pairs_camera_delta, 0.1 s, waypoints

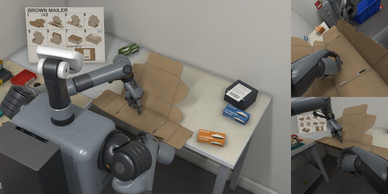R -39 215 1564, -65 41 64, 30 -64 71, 0, tips 35 77 94, 29 108 120, 6 40 64, -13 37 59. L -72 35 1759, -21 64 74, -83 -52 21, 0, tips 36 -78 95, 29 -109 121, 6 -40 65, -13 -38 60. Base. Camera 2035, 2 -74 -67

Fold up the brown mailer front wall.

R: position x=+12 y=-37 z=+12 rotation rx=-2.8 ry=+2.8 rz=-15.8 thumb thumb_x=+0 thumb_y=+0 thumb_z=+0 index index_x=+1 index_y=+7 index_z=-3 middle middle_x=+0 middle_y=+0 middle_z=+0 ring ring_x=+0 ring_y=-1 ring_z=+1 | L: position x=-2 y=+9 z=+10 rotation rx=+1.2 ry=-2.0 rz=+1.6 thumb thumb_x=+0 thumb_y=+0 thumb_z=+0 index index_x=+0 index_y=+0 index_z=-1 middle middle_x=+0 middle_y=+0 middle_z=+0 ring ring_x=+0 ring_y=+1 ring_z=+0 | base forward=+0 left=+0 turn_left=+0.1
